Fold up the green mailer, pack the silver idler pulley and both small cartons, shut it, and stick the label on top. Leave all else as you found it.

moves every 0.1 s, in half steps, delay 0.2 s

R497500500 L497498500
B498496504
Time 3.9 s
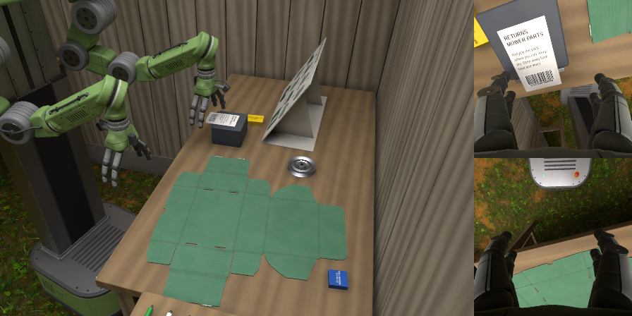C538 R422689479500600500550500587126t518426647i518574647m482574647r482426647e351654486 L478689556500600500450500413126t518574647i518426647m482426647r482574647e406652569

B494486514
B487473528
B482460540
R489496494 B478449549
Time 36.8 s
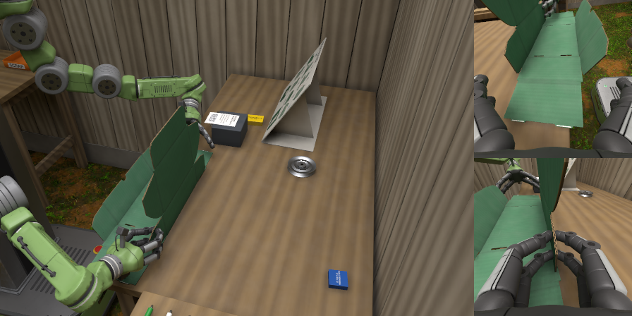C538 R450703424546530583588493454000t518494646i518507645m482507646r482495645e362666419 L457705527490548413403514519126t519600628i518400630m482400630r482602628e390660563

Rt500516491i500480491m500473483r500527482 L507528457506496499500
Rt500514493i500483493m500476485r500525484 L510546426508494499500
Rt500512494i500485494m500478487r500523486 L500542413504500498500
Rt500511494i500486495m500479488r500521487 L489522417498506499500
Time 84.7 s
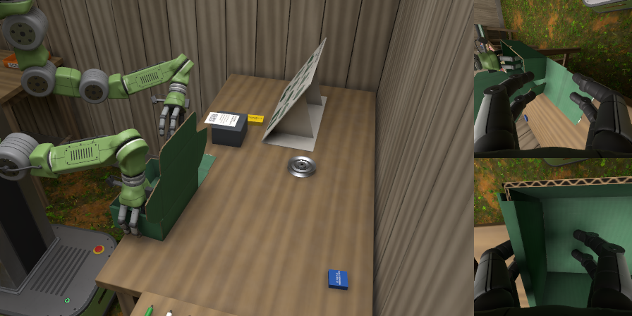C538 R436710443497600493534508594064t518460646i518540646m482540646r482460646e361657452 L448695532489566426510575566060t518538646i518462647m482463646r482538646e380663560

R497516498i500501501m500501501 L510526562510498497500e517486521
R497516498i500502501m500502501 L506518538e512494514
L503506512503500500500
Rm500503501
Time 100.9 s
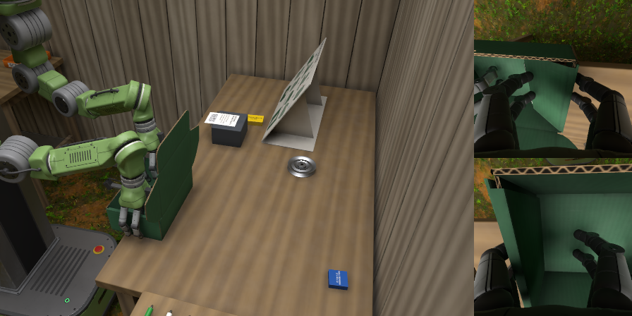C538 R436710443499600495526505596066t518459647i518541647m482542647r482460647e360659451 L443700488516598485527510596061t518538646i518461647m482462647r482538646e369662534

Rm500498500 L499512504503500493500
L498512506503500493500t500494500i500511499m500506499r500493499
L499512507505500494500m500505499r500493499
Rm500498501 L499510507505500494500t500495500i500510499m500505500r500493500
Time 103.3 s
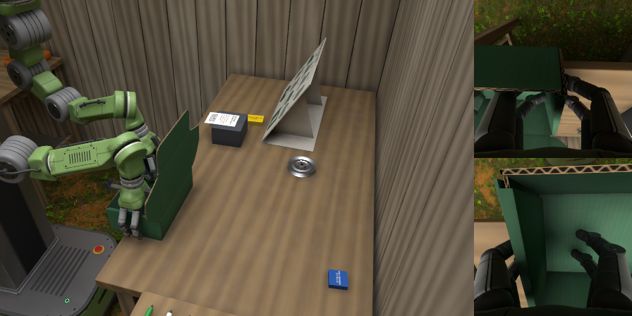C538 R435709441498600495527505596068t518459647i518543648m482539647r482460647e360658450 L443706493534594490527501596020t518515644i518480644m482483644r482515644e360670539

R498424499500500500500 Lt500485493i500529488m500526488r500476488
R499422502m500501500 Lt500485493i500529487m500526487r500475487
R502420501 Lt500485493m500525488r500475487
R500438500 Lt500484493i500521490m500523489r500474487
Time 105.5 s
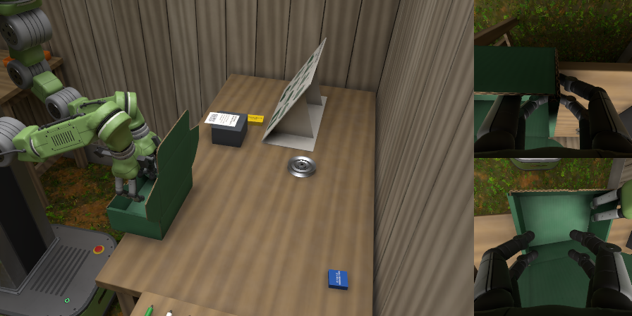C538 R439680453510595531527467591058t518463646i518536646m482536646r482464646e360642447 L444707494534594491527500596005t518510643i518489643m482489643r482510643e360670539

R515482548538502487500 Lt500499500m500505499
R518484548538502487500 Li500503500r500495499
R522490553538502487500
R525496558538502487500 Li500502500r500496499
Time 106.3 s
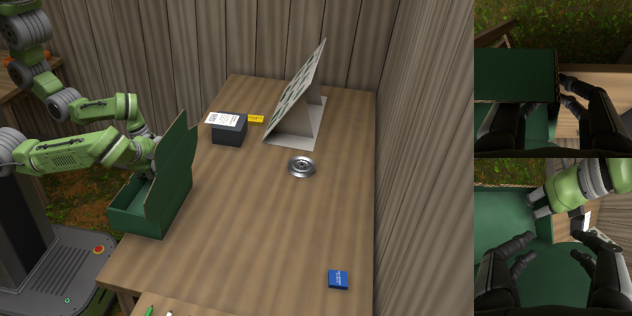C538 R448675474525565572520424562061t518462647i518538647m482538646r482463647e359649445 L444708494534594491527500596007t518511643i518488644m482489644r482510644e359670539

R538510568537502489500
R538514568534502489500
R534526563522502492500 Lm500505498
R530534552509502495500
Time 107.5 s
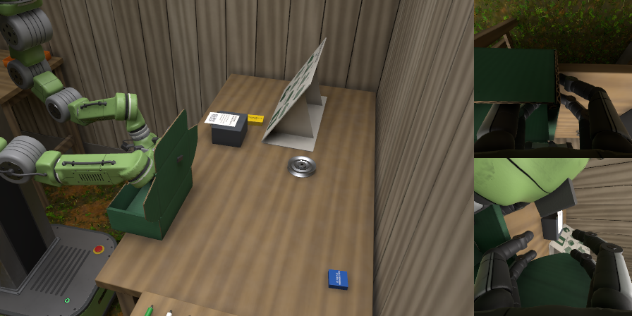C538 R462681497532534588511406533061t518462647i518538647m482538646r482464647e365658449 L444708494534594491527500596006t518511643i518488644m482489644r482510644e359670539

R499546502
R499554502r500487501
R499562502t500494500r500481502
R498558503502498504500t500489501r500474502 Lm500504499
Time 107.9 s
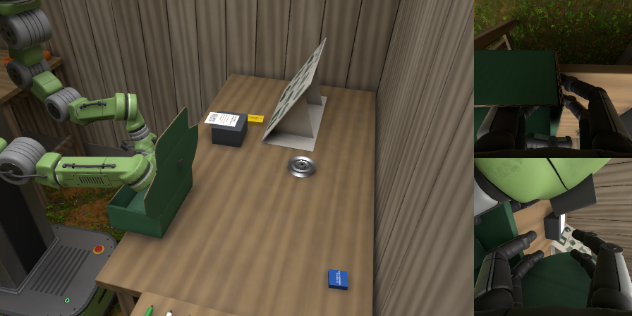C538 R462685497533535588510406533052t518471646i518538647m482538646r482479644e365659449 L443708495534594491527500596007t518511644i518488644m482489644r482511644e360670539

R499548502t500483501r500469502 Lr500494497
R497512500t500479502r500465503
R494472495t500482502i500495500m500496500r500464502
R485444483t500480500i500501499m500501500r500459499 L503502500
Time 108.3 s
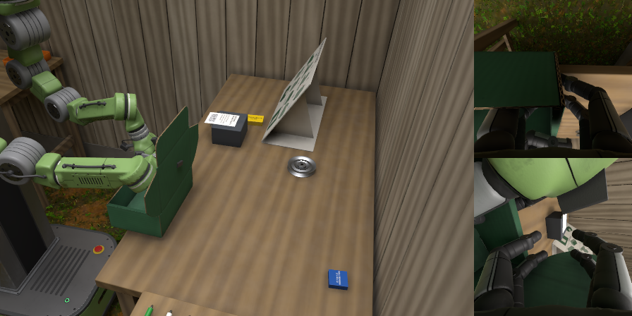C538 R461685496533536587512407534053t518470646i518538647m482538646r482479645e365659449 L443708494533594491527500596007t518511644i518488644m482489644r482511644e360670539

R477428468t500490500i500503500m500504501r500464496 Lr500496499
R477444474t500501500m500505500r500493499
Rt500506500r500512501
Rt500507500r500519502 Lt501500500i499500500m499503499r499498500
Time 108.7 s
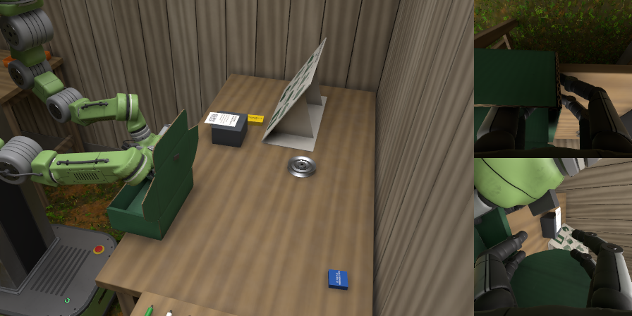C538 R459673491532535588512406533072t518452647i518540647m482540647r482439645e362657448 L444708494533594491527500596007t518511644i518488644m482488644r482510643e360670539

Rr500514501 Lt501501500i499498500m499501499r499500500
Rr500508500
Li499500500m499503499r499498499
R497498500 Lt500501501i500502500m500502500r500499500
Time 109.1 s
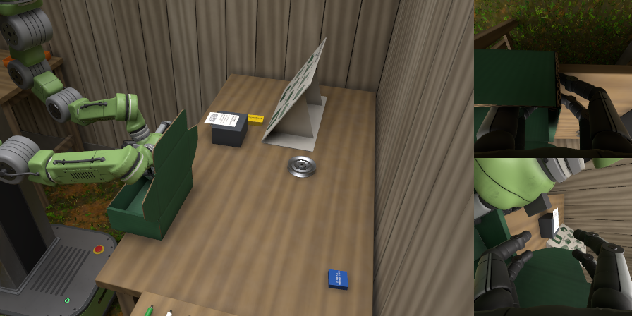C538 R458673491531535588512406532066t518459647i518540647m482541646r482457646e362657448 L444708494533594491527500596009t519512644i518487644m482488644r482511644e359670539

Li500501501m500500501r500501501
hold
Li500501500m500502500r500499500
Lt499499500i500503499m500504499r500497499
Lt499498500i500504499m500505499r500496499
Lt500497499i500505498m500505498r500495498
R484492488493500502500t500501500i500498500m500498500r500502500 Lt500494498i500509496m500510496r500490496
R462482462479502507500t500508499i500489498m500489499r500511499 Lt500488494i500517491m500518491r500482491
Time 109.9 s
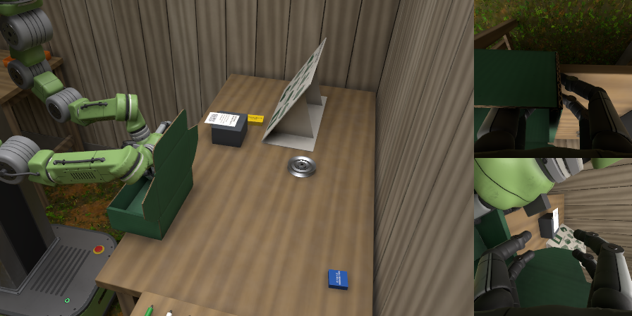C538 R458673491531534589512406532066t518459647i518540647m482541646r482459646e362657448 L444708494533594491527500596007t518512645i518489645m482489645r482512645e359670539

R446476439467502509500t500502500i500498500m500498500r500502500 Lm500518491r500481491
R445482431461502510500t500507499i500491499m500490499r500510499 Lm500518491
R454494433461504507500t500498501i500504501m500503501r500497501 L511498509
R464506433461504504500t500499500e484504495 L537498527i500516492e510496497
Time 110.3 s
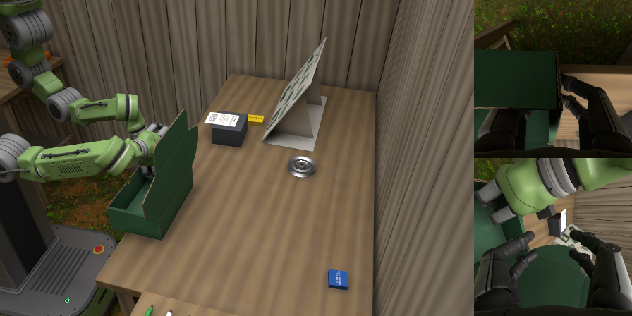C538 R449670481530552580517415549056t518463646i518535646m482535646r482465646e357653446 L443708494533594491527500596004t518510644i518490644m482490644r482510644e359670539

R470514435462504503500 L557498541
R472518432460504502500t500499500 L565496544t500487494i500519491m500521489r500480490
R471516433460504502500 L565494544t500485492i500522488m500524486r500476487
R470516435462504500500 L562496544t500483491i500525486m500527484r500474485
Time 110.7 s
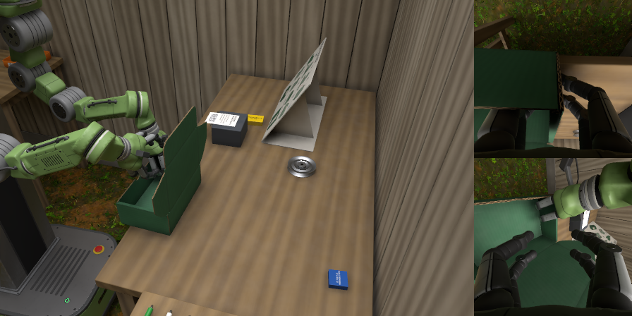C538 R443673467532572562521431569060t518462646i518538647m482538647r482463647e353654446 L453708501533594491527500596004t518511644i518491643m482490644r482510644e365669539

R470516435462504500500 L562498544
R471518433460504502500 L562498544500498497500r500474485
R473516435460506502500 L562498544
R473518435460506502500 L562500544
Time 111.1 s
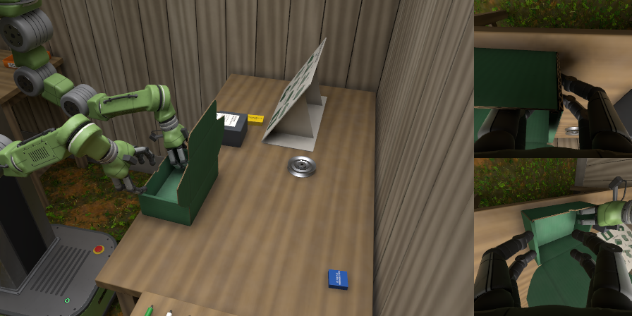C538 R437677452533586540523452584060t518462647i518538647m482538647r482462647e348654446 L467708510533594491527500596003t518510644i518491643m482490644r482510644e375667539

R472518436462504500500 L549500534t500491496i500513494m500514493r500486493
R472518436462504500500 Lt500499500i500501500m500501500r500499500
R476514450469504501500 L503498505t500501500i500499500m500499500r500501500
R486506473 Lt500501500i500499500m500499500r500501500
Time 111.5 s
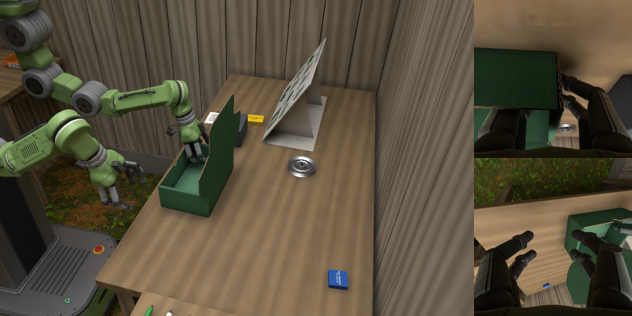C538 R432681438534593514526476593060t518462647i518538647m482538647r482462647e344657447 L477708517533594491527500596005t518511644i518491644m482490644r482510644e382665540

Lt500502499i500499499m500499499r500502499
Lt500502500i500498500m500498500r500502500
Lt500509501i500490501m500491501r500509501
Lt500509502i500489502m500490502r500509502
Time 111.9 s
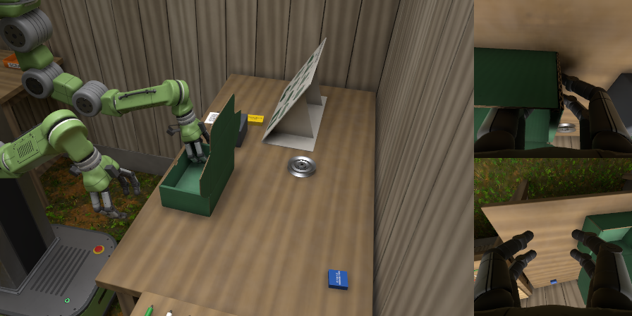C538 R431682434534594507527483595060t518462647i518538647m482538647r482462647e343658448 L477708517534594491527500596010t518514644i518488644m482487644r482513644e382665540

Lr500509502
L497496500m500495501
R497492500e503494500 L497490500t500502501i500497501e503492500
R497480500e503480500 L497480500e503480500
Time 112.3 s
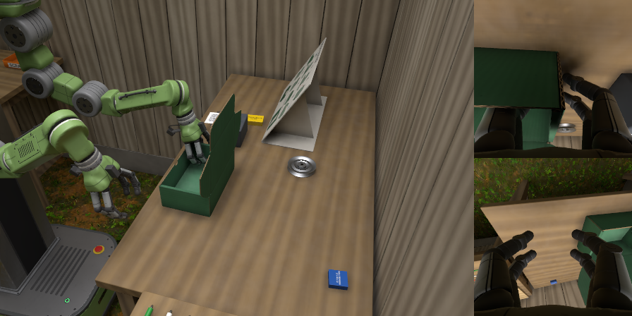C538 R431682435534594507527483595060t518462647i518538647m482538647r482462647e343658448 L477708517534594491527500596028t518522646i518478646m482478646r482521646e382665541

R499464502e502466501 L497466500e503464500
R499452502e503454500 L497452500r500501500e503454500
R497442500e503448500 L497442500e506448499
R497442500e504446498 L500440500e506448499
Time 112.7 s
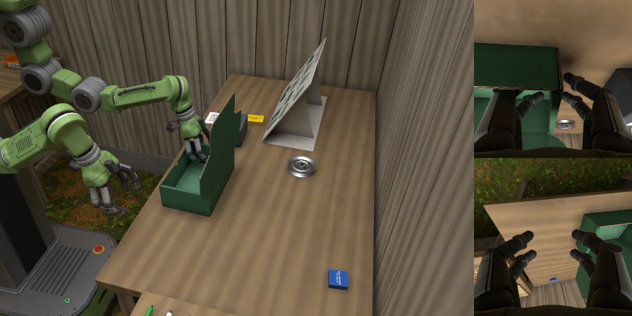C538 R431677435534594507527483595060t518462647i518538647m482538647r482462647e343655448 L477703517534594491527500596031t518524647i518477646m482477646r482523646e382661541

R497444500e503448500 L500444500e506448499
R499450502e503452500 L499452502e503450500
R499452502e503452500 L497452500e503452500
R497454500e503454500 L497454500e503454500
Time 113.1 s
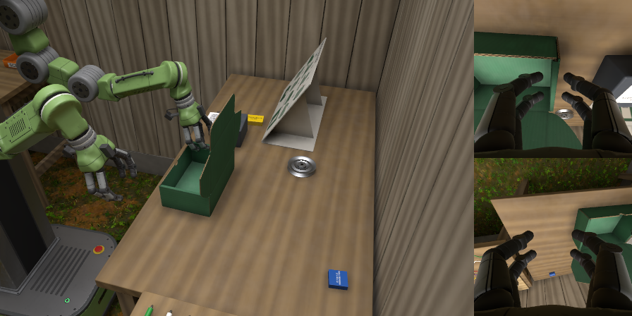C538 R431664435534594507527483595060t518462647i518538647m482538647r482462647e344641448 L477691517534594491527500596031t518524647i518477646m482477646r482524646e382648540

R497454500e503454500 L497452500e503454500
R497454500e503456500 L497456500e503454500
R497454500e503456500 L499454502e503454500
R498456499e503456500 L499456502e503454500
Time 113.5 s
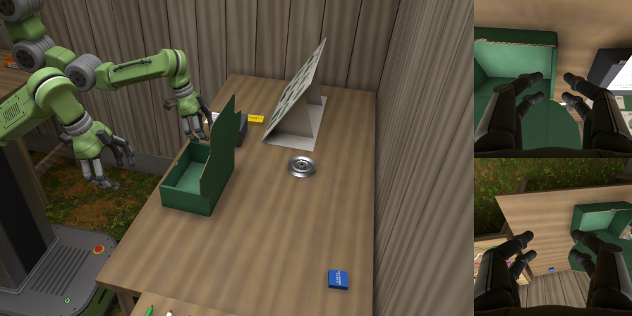C538 R431655435534594507527483595060t518462647i518538647m482538647r482462647e343632448 L477681517534594491527500596031t518524647i518477646m482477646r482524646e382639540

R500460500e500458500 L499458502e503456500
R499472502e500466500 L497470500e503464500
R496486502
R497496500
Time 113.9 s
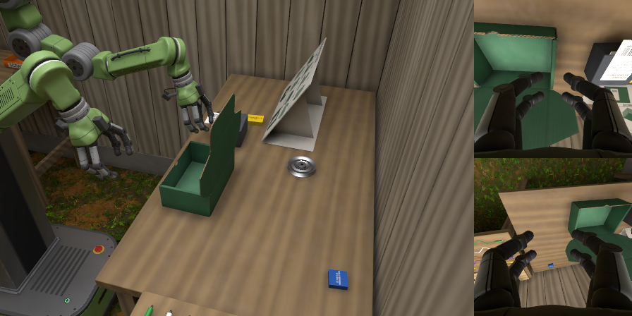C538 R431647435534594507527483595060t518462647i518538647m482538647r482462647e343624448 L477673517534594491527500596031t518524647i518477646m482477646r482524646e382630541

hold
hold
hold
L492454501503500510500t500502499i500498500m500497500r500502500
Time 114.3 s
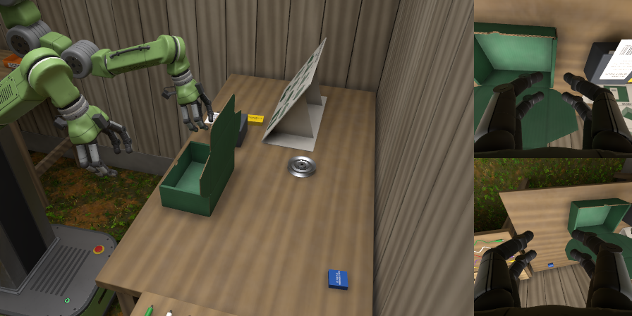C538 R431647435534594507527483595060t518462647i518538647m482538647r482462647e343623448 L477673517534594491527500596031t518524647i518477646m482477646r482524646e382630541

L485410503505498519500t500508499i500492500m500491500r500508500
L482384503506498525500t500513500i500487500m500486500r500513500
L479388504506498525500t500517500i500483500m500483500r500517500
L481388505506498525500t500518500i500481500m500482500r500519500
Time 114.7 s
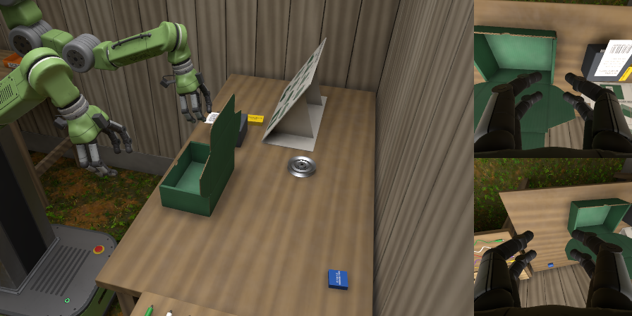C538 R431647435534594507527483595060t518462647i518538647m482538647r482462647e343623448 L474660517524597494526500597044t518531646i518470647m482470646r482530646e387620539

L481388505507498526500t500518500i500481500m500481500r500519500
L481388505507498526500t500518500i500481500m500481500r500519500
Re503502500 L481394505506498525500t500516500i500481500m500481500r500519500e536390490
L486430504505500517500t500513500i500486500m500486500e526432493
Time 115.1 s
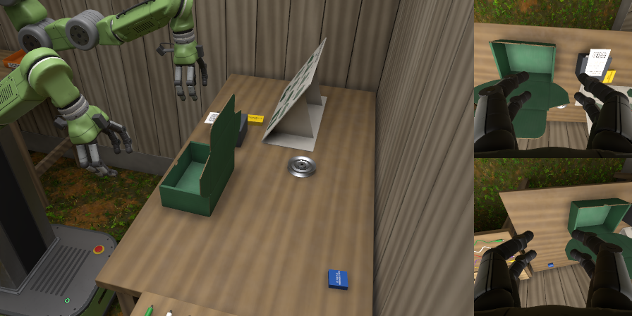C538 R431647435534594507527483595060t518462647i518538647m482538647r482462647e343623448 L471640518509600497525500597083t518550647i518451647m482451647r482549647e393606538

L493470502t500507500e514474496
Le505498497
hold
hold
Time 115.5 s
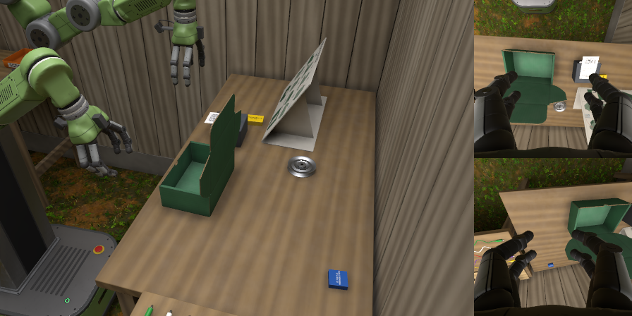C538 R431647435534594507527483595060t518462647i518538647m482538647r482462647e343623448 L468629518500600500524500597115t518565647i518435647m482435647r482565647e397591536

hold
B504501500
B510503499
B518505498
B525506497
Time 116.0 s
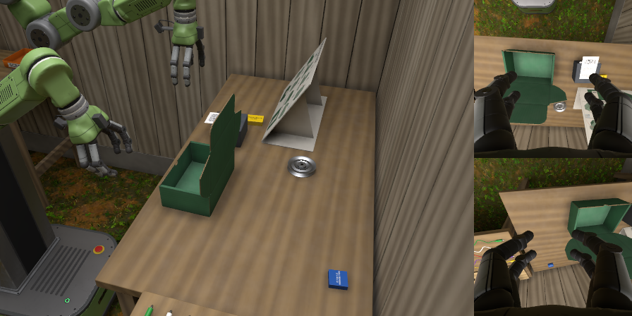C538 R431646435534594507527482595060t518462647i518538647m482538647r482462647e345623448 L469629518500600500524500597115t518565647i518435647m482435647r482565647e399591536

B532508497
B538510496
B543512496
B548513495
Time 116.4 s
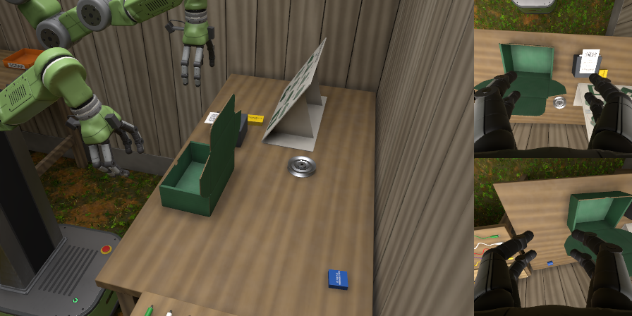C538 R442647434534594507528482594060t518462647i518538647m482538647r482462647e357623448 L480629517500600500525500597115t518565647i518435647m482435647r482565647e412591536

B552513495
B555514495
B556515495
B557515494
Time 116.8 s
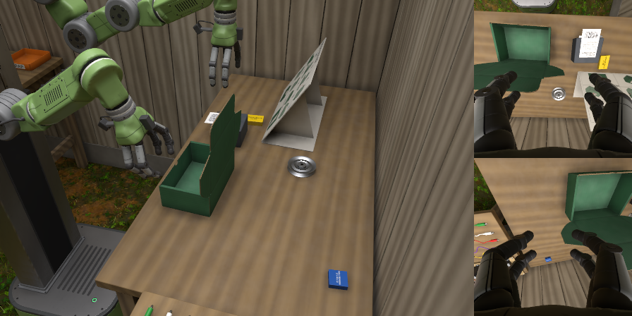C538 R462646433534594507529483594060t518462647i518538647m482538647r482462647e378623448 L501629516500600500527500596115t518565647i518435647m482435647r482565647e434591535

B558515494
B557515494
B555514495
B551513495
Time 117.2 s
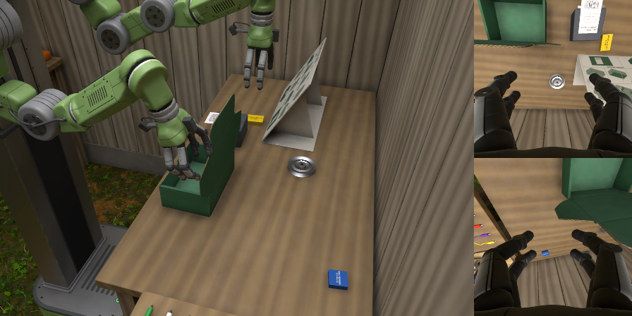C538 R485647432534594506531483593060t518462647i518538647m482538647r482462647e401623448 L526629514500600500528500596115t518565647i518435647m482435647r482565647e459591534

B548512495
B542511495
B537510496
B531509497
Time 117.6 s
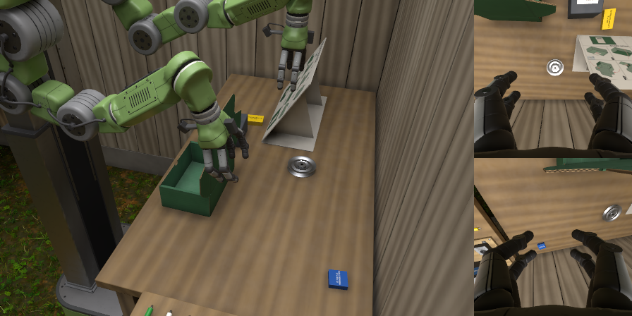C538 R506647430534594506532483593060t518462647i518538647m482538647r482462647e420623448 L548629511500600500530500596115t518565647i518435647m482435647r482565647e479591533

B525507498
B517504499
B510502499
hold
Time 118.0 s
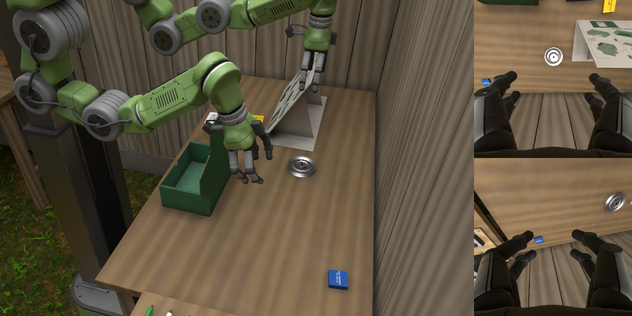C538 R518647429534594505533483593060t518462647i518538647m482538647r482462647e431623447 L560629510500600500530500595115t518565647i518435647m482435647r482565647e490591532

hold
hold
hold
hold
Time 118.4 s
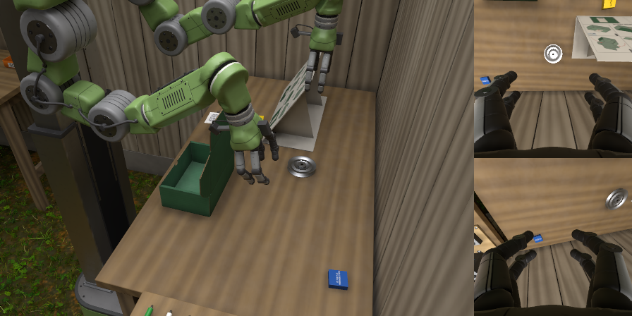C538 R518646428534594505533483593060t518462647i518538647m482538647r482462647e432623447 L561629510500600500530500595115t518565647i518435647m482435647r482565647e491591532

hold
L499542502
L495580503
L492604504
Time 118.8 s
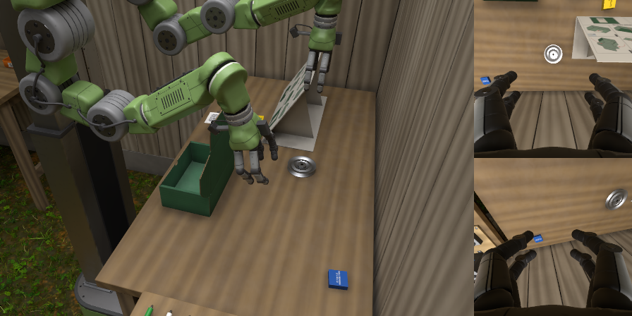C538 R519647428534594505533483593060t518462647i518538647m482538647r482462647e432623447 L562629510500600500530500595115t518565647i518435647m482435647r482565647e492593532

L493602502e488566506
L495604503
L495604503
L496604502
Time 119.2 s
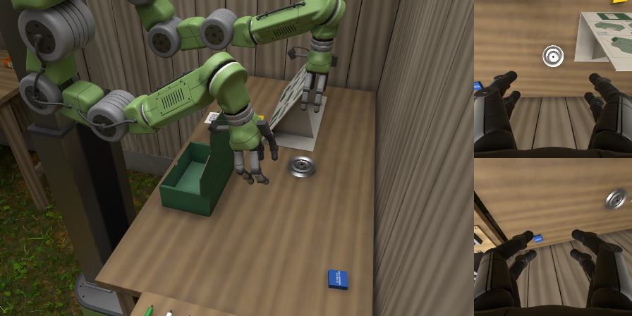C538 R519647429534594505533483593060t518462647i518538647m482538647r482462647e432623447 L561650510499600500530500595115t518565647i518435647m482435647r482565647e489607533

L495604503
L495602503
L495602503
L496602502498498499500
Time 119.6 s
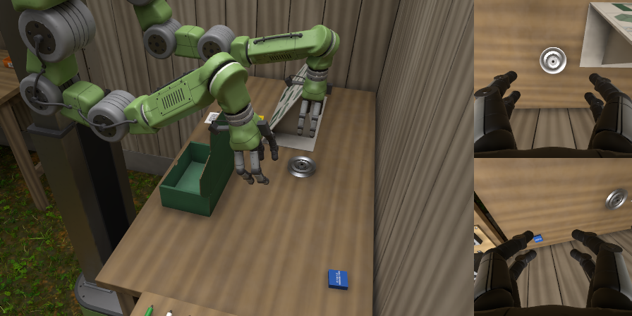C538 R519647428534594505533483593060t518462647i518538647m482538647r482462647e432623447 L561672511499600500530500595115t518565647i518435647m482435647r482565647e487619534

L496596502
L496560502
L497522500
hold
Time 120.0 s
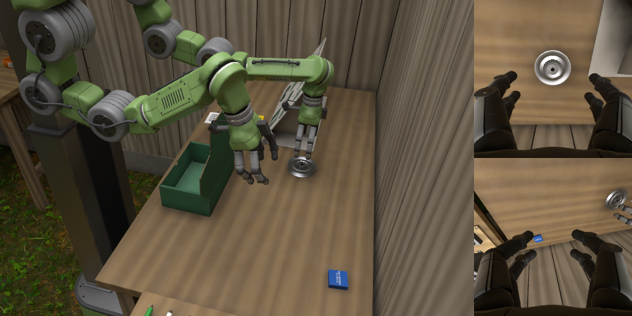C538 R519647429534594505533483593060t518462647i518538647m482538647r482462647e432623447 L560692511499600500530500595115t518565647i518435647m482435647r482565647e487626534

L497498500
L497502500
L497528500
L496558502
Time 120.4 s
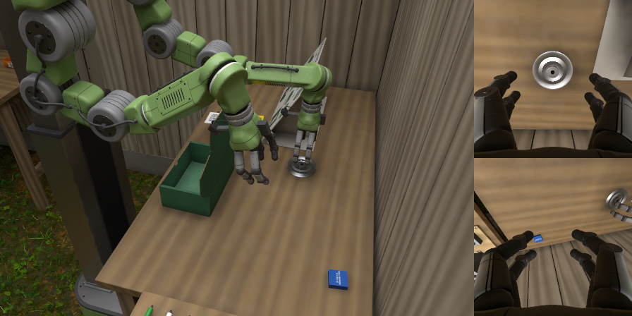C538 R519647428534594505533483593060t518462647i518538647m482538647r482462647e432623447 L560693511500600500530500595115t518565647i518435647m482435647r482565647e486627534

L496570502
L496564502
L497550500
L494542501
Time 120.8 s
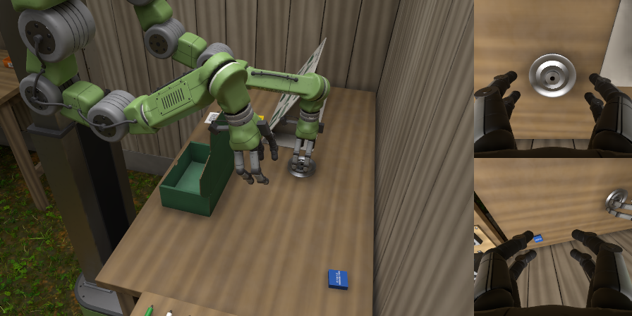C538 R519647428534594505533483593060t518462647i518538647m482538647r482462647e432623447 L560705511499600500530500595115t518565647i518435647m482435647r482565647e487630534

L497522500
hold
hold
Lt500495500i500502500m500503500r500497500
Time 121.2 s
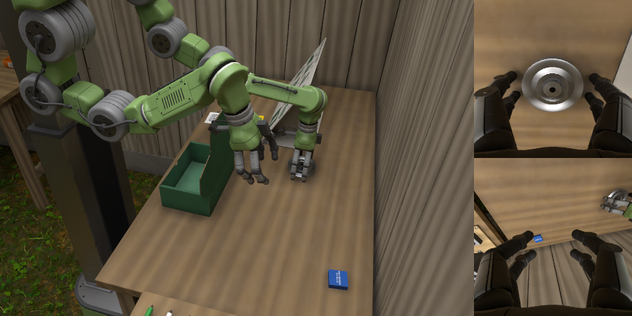C538 R519647428534594505533483593060t518462647i518538647m482538647r482462647e432623447 L559712511500600500530500595115t518565647i518435647m482435647r482565647e488631534

L499502502500500500500t500489500i500507500m500508500r500492500
Lt500487500i500511500m500512500r500488500
Li500512500m500512500r500487500
Lt500494500i500512500m500512500r500487500
L497502500t500496500i500512500m500513500r500487500
